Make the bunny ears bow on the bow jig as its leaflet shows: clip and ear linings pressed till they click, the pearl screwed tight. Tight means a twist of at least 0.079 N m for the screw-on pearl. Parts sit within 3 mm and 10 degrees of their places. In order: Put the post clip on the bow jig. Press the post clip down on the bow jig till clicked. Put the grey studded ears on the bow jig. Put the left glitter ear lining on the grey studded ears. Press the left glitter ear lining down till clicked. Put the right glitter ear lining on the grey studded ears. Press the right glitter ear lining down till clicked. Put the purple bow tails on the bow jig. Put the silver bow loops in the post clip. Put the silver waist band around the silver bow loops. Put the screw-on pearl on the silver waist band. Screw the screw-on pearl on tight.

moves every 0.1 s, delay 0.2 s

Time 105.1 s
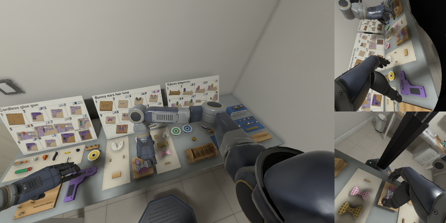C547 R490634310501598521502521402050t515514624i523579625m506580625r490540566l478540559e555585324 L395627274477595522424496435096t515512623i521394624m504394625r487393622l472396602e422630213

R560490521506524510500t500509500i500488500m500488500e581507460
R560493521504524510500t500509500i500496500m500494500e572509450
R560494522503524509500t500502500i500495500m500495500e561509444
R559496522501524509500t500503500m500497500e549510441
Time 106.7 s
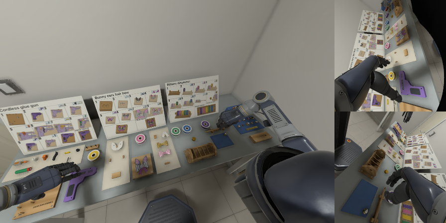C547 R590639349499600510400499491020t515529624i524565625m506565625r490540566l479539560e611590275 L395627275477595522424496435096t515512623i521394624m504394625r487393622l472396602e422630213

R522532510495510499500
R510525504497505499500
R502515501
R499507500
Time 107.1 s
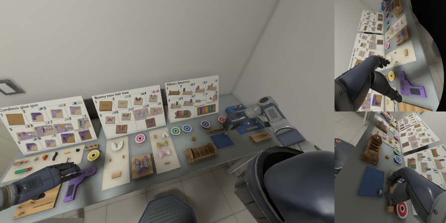C547 R601653353499600499400499509021t515529624i524565625m506565625r490540566l479539560e608591282 L395627275477595522424496435096t515512623i521394624m504394625r487393622l472396602e421630213

R499502499
hold
hold
hold
hold
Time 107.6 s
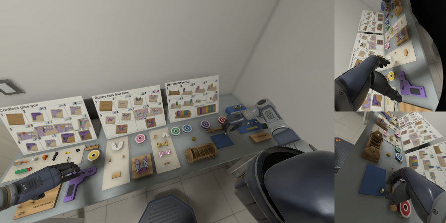C547 R601654353500600500400500509021t515529624i524565625m506565625r490540566l479539560e607592283 L395627275477595522424496435096t515512623i521394624m504394625r487393622l472396602e422630213

hold
R498499499
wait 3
R499511499
R498523500
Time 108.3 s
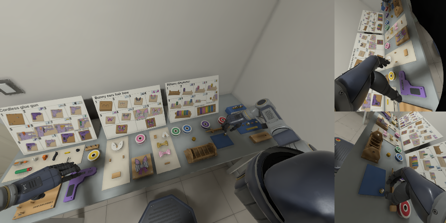C547 R601654353500600500400500509021t515529624i524565625m506565625r490540566l479539560e607592283 L395627275477595522424496435096t515512623i521394624m504394625r487393622l472396602e422630213

R498523500
R498516500
R499510499
R500507499t500504500i500496500m500496500
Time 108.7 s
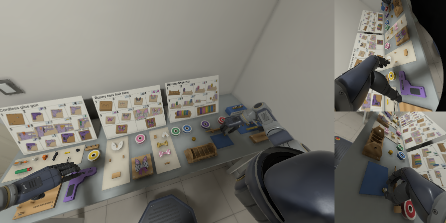C547 R600663354500600500400500509021t515529624i524565625m506565625r490540566l479539560e604595285 L395627275477595522424496435096t515512623i521394624m504394625r487393622l472396602e421630213

R500503499t500505500m500495500
Ri500496500m500495500
Rt500504500i500495500m500495500
Rt500504500m500495500
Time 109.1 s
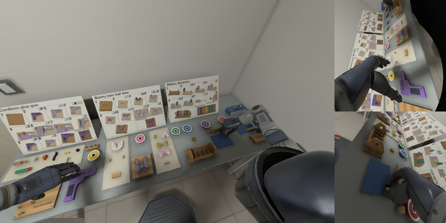C547 R600665354500600500400500509013t515533624i524561625m506561625r490540566l479539560e603596286 L395627275477595522424496435096t515512623i521394624m504394625r487393622l472396602e422630213

Ri500495500m500495500
Rt500502499i500499499m500499499
Rt500507498i499497499m500498498r500500499l500500498
R500499499i499498499r500500497
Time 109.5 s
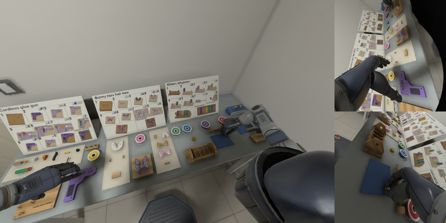C547 R600665354500600500400500509008t515535625i524558626m507557626r490540566l479539560e604596286 L395627275477595522424496435096t515512623i521394624m504394625r487393622l472396602e422630213

R499495499t500507498i499497499m500496499l501500497
R499490499r500500497
R499482499501499500500t501506498l500501498e507492495
R496474498501498500500r499501498l500501498
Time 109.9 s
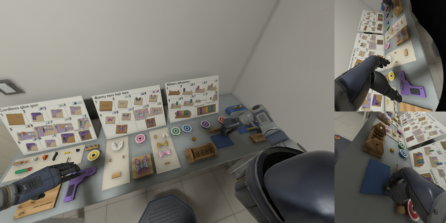C547 R600663354500600500400500509006t515537624i523557625m507557626r491540563l479539557e604595285 L395627275477595522424496435096t515512623i521394624m504394625r487393622l472396602e422630213

R486463493503492500500
R473455487506484501500
R461458481509477501500e510496481
R452465478511473500500e507498485
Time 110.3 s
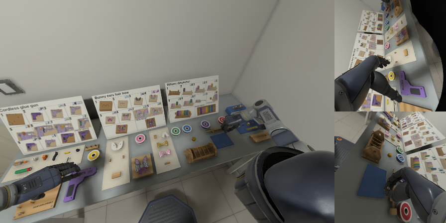C547 R594648351499600505400500496006t515537624i523557625m507557626r490541561l479540555e608592279 L395627275477595522424496435096t515512623i521394624m504394625r487393622l472396602e421630213

R446473476511470498500e503500490
R444479475510468497500e501500498
R443484475510467496500e499498507
R442487475509467494500m499495498r500501499e496497515
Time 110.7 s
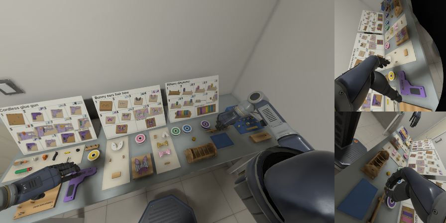C547 R572636343497598521411507454005t515537624i523557625m507557626r490541561l479540555e611591274 L395627275477595522424496435096t515512623i521394624m504394625r487393622l472396602e421630213

R441490475508467493500e493494525
R441492475506467492500e488492535
R441494475505467491500e480490546
R441496475503467490500e471488554
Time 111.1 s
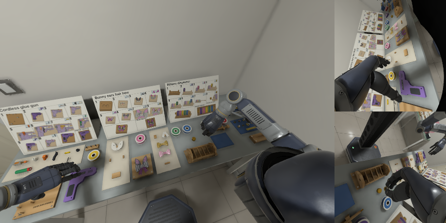C547 R549631334495595530440521423005t516537624i523557625m506557626r490541560l479540555e608589284 L395627275477595522424496435096t515512623i521394624m504394625r487393622l472396602e422630213

R441499476501467490500e459488559
R441501476500467490500e446479562
R440502476499468490500e435474559
R441504476497468490500e423482549
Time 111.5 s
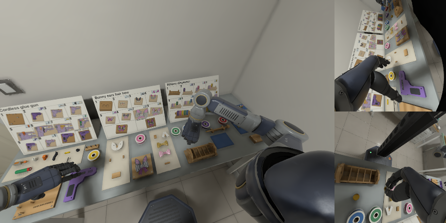C547 R520631322495595531496530405005t516537624i523557625m506557626r490541560l479540555e591582310 L395627275477595522424496435096t515512623i521394624m504394625r487393622l472396602e422630213

R441507476495467490500e414482538
R441509476494467491500e409483525
R442512477492467492500e409485511
R444517477490467493500e411493497
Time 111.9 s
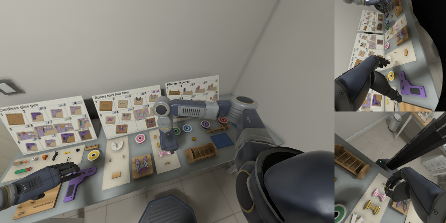C547 R497633314496597523541522411005t516537624i523557625m506557626r490541560l479540555e555573328 L395627274477595522424496435096t515512623i521394624m504394625r487393622l472396602e422630213

R446522479490468495500t499506498m500495497l500500499e418504485
R450528480490471496500t499507498i500497499r500500499e427514475
R464532485492478498500t499509497i500496499m500494497r500500498l500501498e445518474
R478533490495486499500e466517478
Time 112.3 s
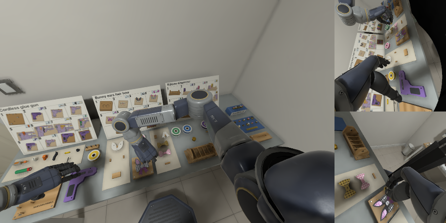C547 R473642304499600507579505439005t515537624i523557625m506557625r490541560l479540555e518574323 L395627274477595522424496435096t515512623i521394624m504394625r487393622l472396602e422630213

R491526496498493501500t500511496i499496499m499493496r500501498l500501498e482513487
R498516499e493508494
R501508500e498504498
Rt501510497m500492496r500501498l500500499
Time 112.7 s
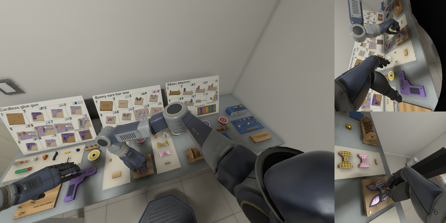C547 R464655301500600500589500455004t515538623i524556625m506557625r490542558l478541552e509580316 L396627275477595522424496435096t515512623i521394624m504394625r487393622l472396602e423630213

R501500499
hold
hold
hold
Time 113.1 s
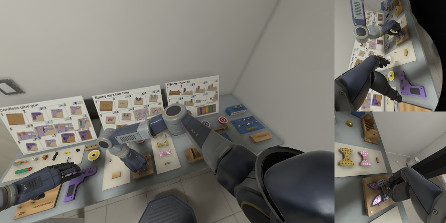C547 R464656301500600500589500455004t515537624i523556625m506557625r490543556l478541551e509580316 L396627275477595522424496435096t515512623i521394624m504394625r487393622l472396602e422630213

hold
hold
R503500500
hold
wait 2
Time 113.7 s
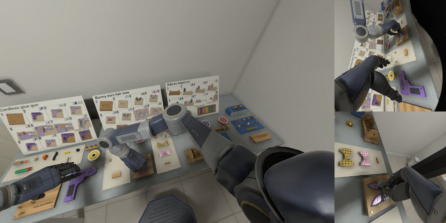C547 R464656301500600500589500454004t515537624i523556625m506557625r490543556l478541551e509580316 L396627275477595522424496435096t515512623i521394624m504394625r487393622l472396602e422630213

hold
R502500499
R502501500
R502503500
R501504499
R501504499
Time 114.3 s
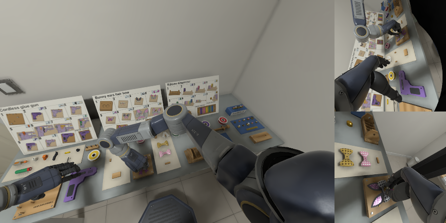C547 R465657301500600500589500454004t515537624i523556625m506557625r490543556l478541551e509581316 L396627274477595522424496435096t515512623i521394624m504394625r487393622l472396602e422630213

hold
hold
hold
R501501500
R501499499
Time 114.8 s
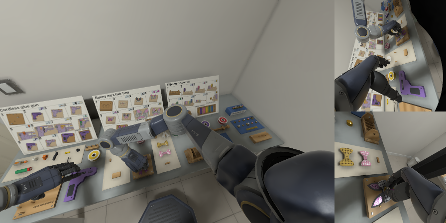C547 R465657301500600500589500454004t515538624i523556625m506557625r490543556l478541551e509581316 L395627275477595522424496435096t515512623i521394624m504394625r487393622l472396602e422630213

R501497499
R501496499
R501496499
R502497499
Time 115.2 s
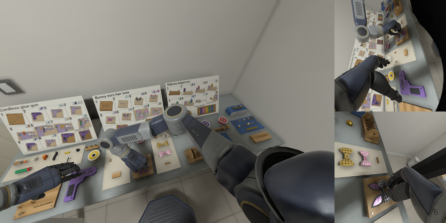C547 R465656301500600500589500454004t515538624i523556625m506557625r490543556l478541551e510581316 L396627275477595522424496435096t515512623i521394624m504394625r487393622l472396602e422630213

hold
hold
hold
R501499499
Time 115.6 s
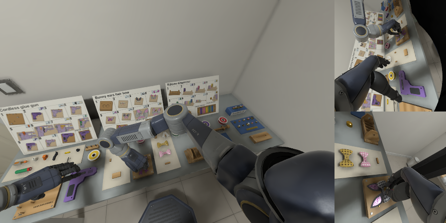C547 R465656301500600500589500454004t515538624i523556625m506557625r490543556l478541551e510581317 L396627274477595522424496435096t515512623i521394624m504394625r487393622l472396602e422630213

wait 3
R499500500
R498501499
R499502499
R501503499
R501504500
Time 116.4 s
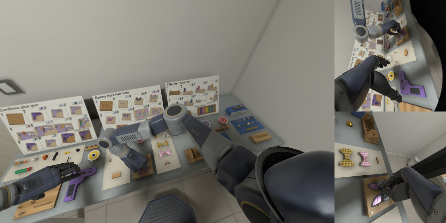C547 R464656301500600500589500454004t515538624i523556625m506557625r490543556l478541551e509581316 L396627275477595522424496435096t515512623i521394624m504394625r487393622l472396602e422630213

R501504500
hold
R501501499
hold
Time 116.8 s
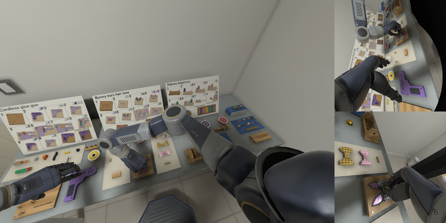C547 R464658301500600500589500454004t515538624i524556625m506557625r490543556l478541551e509582316 L395627275477595522424496435096t515512623i521394624m504394625r487393622l472396602e422630213

hold
R501500500500517500500e507502504
R501500500500535500500
R501501500500545500500e529510511
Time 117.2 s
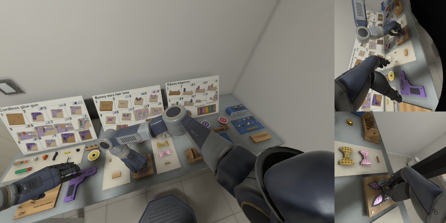C547 R464658301500600500584500446004t515538624i524556625m506557625r490543556l478541551e510582316 L395627275477595522424496435096t515512623i521394624m504394625r487393622l472396602e422630213

R502501500500550501500
R502501500500553501500e547513513
R501501500500554500500
R502501500500553500500e554514506
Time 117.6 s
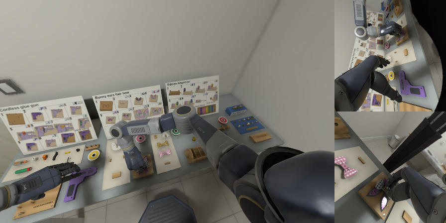C547 R464658301500600500526500403004t515537624i523556625m506557625r490543556l478541551e526587321 L396627275477595522424496435096t515512623i521394624m504394625r487393622l472396602e422630213

R502501500501553501500
R502501500501553501500e555511497
R502501500500553501500
R502501500500549500500e541502494
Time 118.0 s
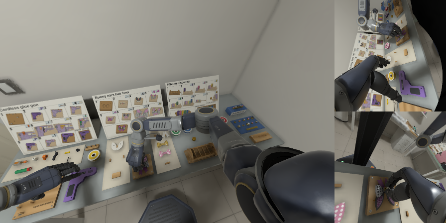C547 R464657301501600501457501410004t515537624i524556625m506557625r490543556l478541551e549592322 L395627274477595522424496435096t515512623i521394624m504394625r487393622l472396602e422630213

R503501500500545500500e533505492
R503501499501542500500e527516485
R502501498501540500500
R502501498501539500500
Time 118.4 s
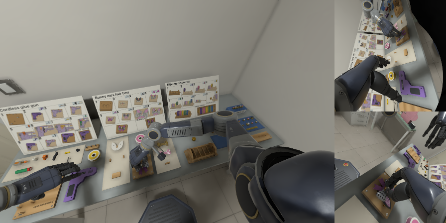C547 R464658302501600500405501468004t515537624i524556625m506557625r490543556l478541551e565596318 L395627275477595522424496435096t515512623i521394624m504394625r487393622l472396602e422630213

R502501498501541500500
R502501498501545500500
R502501499501548500500
R501500499500551499500
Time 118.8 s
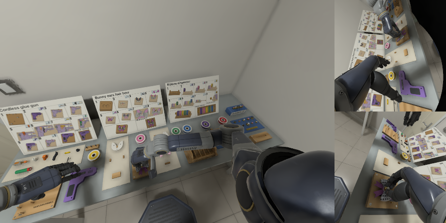C547 R464658301500600500405500530004t515537624i523556625m506557625r490543556l478541551e567612304 L395627274477595522424496435096t515512623i521394624m504394625r487393622l472396602e422630213

R501500499500551499500
R501500499501548499500e460525468
R501500498501546499500
R502500498501545499500e456503495
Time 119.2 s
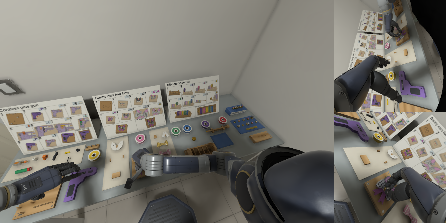C547 R464658301499600499443500582004t515537624i523556625m506557625r490543556l478541551e554628286 L395627275477595522424496435096t515512623i521394624m504394625r487393622l472396602e422630213

R502500498501544499500
R501500498501534499500
R501500498500520500500
R502500499500511500500
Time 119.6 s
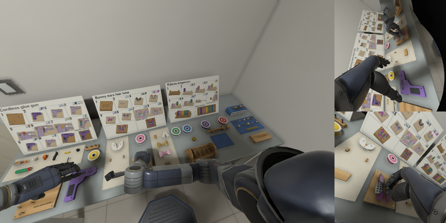C547 R465658301500600501510499600004t515537624i523556625m506557625r490543556l478541551e537628285 L395627275477595522424496435096t515512623i521394624m504394625r487393622l472396602e422630213

R502500499500509500500
R501500499500509500500
R498498498500508501500e490502491
R499499499499508501500e491510471
